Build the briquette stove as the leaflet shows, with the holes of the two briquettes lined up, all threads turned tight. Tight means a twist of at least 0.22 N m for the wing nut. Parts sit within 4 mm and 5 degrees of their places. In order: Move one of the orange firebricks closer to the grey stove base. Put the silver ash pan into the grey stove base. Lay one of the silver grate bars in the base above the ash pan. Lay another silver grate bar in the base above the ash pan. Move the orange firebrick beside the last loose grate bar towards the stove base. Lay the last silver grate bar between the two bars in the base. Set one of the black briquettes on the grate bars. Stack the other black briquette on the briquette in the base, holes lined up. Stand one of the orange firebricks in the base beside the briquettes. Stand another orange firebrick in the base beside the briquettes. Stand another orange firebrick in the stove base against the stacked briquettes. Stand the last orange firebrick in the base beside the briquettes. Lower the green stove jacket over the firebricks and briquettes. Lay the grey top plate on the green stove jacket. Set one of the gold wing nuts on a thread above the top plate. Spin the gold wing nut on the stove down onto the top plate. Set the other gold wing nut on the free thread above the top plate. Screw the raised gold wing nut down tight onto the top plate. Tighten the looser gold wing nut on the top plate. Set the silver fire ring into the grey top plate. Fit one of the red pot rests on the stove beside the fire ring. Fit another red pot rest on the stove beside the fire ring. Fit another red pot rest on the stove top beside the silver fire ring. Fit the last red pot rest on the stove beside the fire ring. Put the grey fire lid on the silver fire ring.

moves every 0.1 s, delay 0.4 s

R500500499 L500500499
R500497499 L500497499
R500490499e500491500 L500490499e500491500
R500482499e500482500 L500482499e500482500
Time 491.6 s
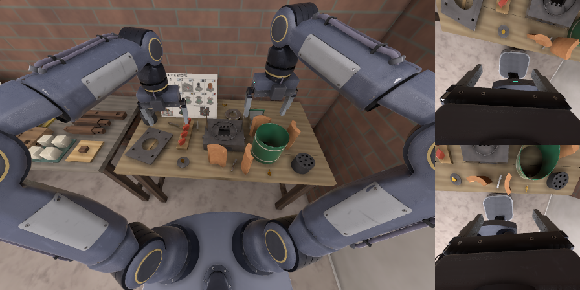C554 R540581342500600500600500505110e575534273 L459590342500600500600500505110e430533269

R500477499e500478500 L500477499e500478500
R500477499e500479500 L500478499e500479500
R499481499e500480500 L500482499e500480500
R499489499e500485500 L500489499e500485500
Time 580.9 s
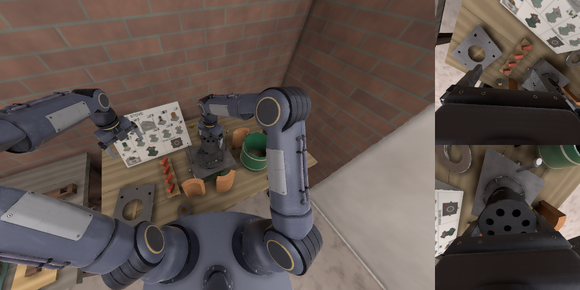C554 R491650366500600499582499442099e534554314 L408624340499600501558500581110e412539266

hold
hold
hold
hold
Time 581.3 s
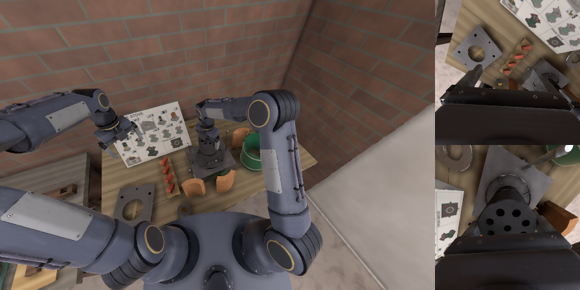C554 R490654367500600500582500442099e533555315 L408624340499600501558500581110e412539266

R502497499
hold
hold
R501497498
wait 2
R500500499
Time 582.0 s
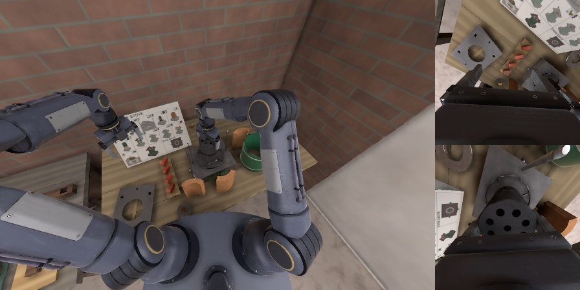C554 R490654367500600500582500442099e533555315 L408624340499600500558500581110e412539266

R500502498
R501503498
R501503498
R500502499
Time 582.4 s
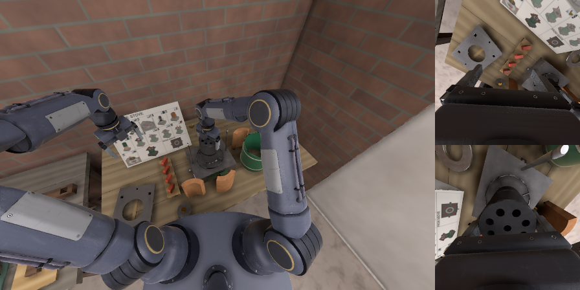C554 R490654367500600500582500442099e533555315 L408624340500600500558500581110e412539266

hold
hold
hold
hold
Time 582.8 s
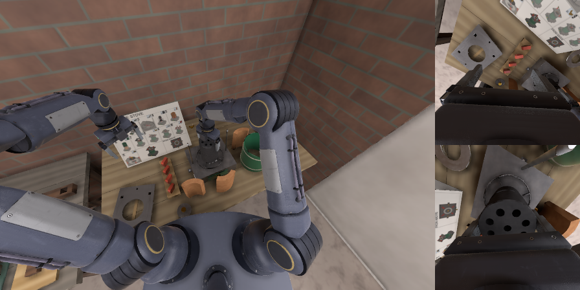C554 R490656366500600500582500442099e533556316 L408624340499600500558500581110e412539266

R501500499500500500511
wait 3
R501493499
R501480499
R500468499
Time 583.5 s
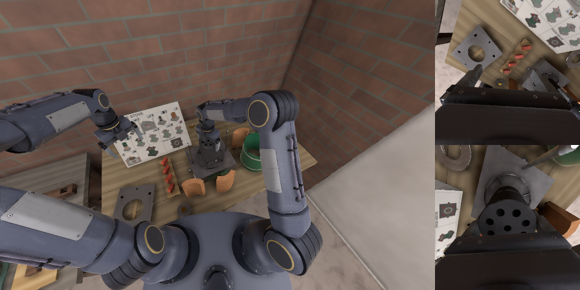C554 R490657367500600500582500442110e533556316 L408624340499600501558500581110e412539266

R500461498500501500500
R505462489500506500460
R515469472500513500460
R523484457500516500460
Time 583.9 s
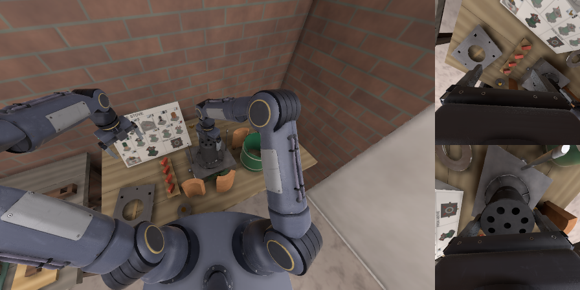C554 R490653367500600500582500442110e533554315 L408624340500600500558500581110e412539266

R526499450500516500460e525476468
R527510449500515500460
R527516448500515500473
R526520450499515500500
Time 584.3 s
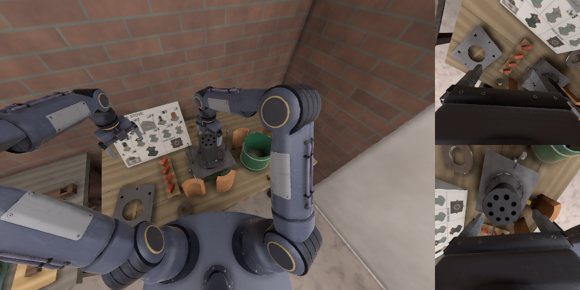C554 R494637358500600500573500432094e541543302 L408624340500600500558500581110e412539266

R526524451499514500500
R521526463500511500500
R512527479500506499500
R505521492499502499500
